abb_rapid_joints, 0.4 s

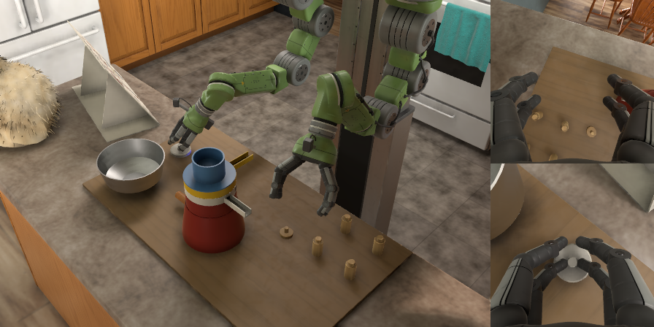R joints 0 -39 60 86 124 97 -74, 473 -309 55, 41 -44 -80, -74 -67 0, 10, tips 19 -13 147, 18 13 147, -18 15 147, -18 -15 147. L joints 8 -18 77 77 133 120 -124, 576 291 260, 60 18 -78, 30 -95 1, 95, tips 19 56 146, 18 -55 147, -18 -56 147, -18 56 146. Torso joints 801. Base. Camera 1249 840 1057, -53 -57 -63, -72 69 -1
T_ROB_R: MoveAbsJ [0.4,-39.5,60.5,85.8,124.3,96.9,-73.9], vmax, fine, tool0;
T_ROB_R: g_MoveTo 10.0;
T_ROB_R: Set_thumb [18.7,-13.2,146.8];
T_ROB_R: Set_index [18.4,12.8,146.5];
T_ROB_R: Set_middle [-18.4,14.5,147.2];
T_ROB_R: Set_ring [-18.4,-14.6,147.3];
T_ROB_L: MoveAbsJ [7.7,-18.4,77.1,77.4,133.1,120.2,-123.9], vmax, fine, tool0;
T_ROB_L: g_MoveTo 95.4;
T_ROB_L: Set_thumb [18.6,56.0,146.4];
T_ROB_L: Set_index [18.4,-55.4,146.6];
T_ROB_L: Set_middle [-18.4,-55.6,146.6];
T_ROB_L: Set_ring [-18.4,55.9,146.5];
Set_torso [800.6];
Set_base [0.0,0.0,0.0];

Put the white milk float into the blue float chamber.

T_ROB_R: MoveAbsJ [0.4,-40.7,63.7,87.2,123.7,100.2,-78.3], vmax, fine, tool0;
T_ROB_R: g_MoveTo 10.2;
T_ROB_R: Set_index [18.4,13.4,146.9];
T_ROB_R: Set_middle [-18.4,12.1,146.7];
T_ROB_R: Set_ring [-18.4,-11.6,146.3];
T_ROB_L: MoveAbsJ [11.7,-19.3,74.6,79.3,136.1,116.8,-123.3], vmax, fine, tool0;
T_ROB_L: g_MoveTo 95.6;
T_ROB_L: Set_thumb [18.6,56.1,146.3];
T_ROB_L: Set_index [18.4,-55.8,146.5];
T_ROB_L: Set_middle [-18.4,-55.4,146.4];
T_ROB_L: Set_ring [-18.4,56.2,146.4];
Set_base [0.0,0.1,0.0];
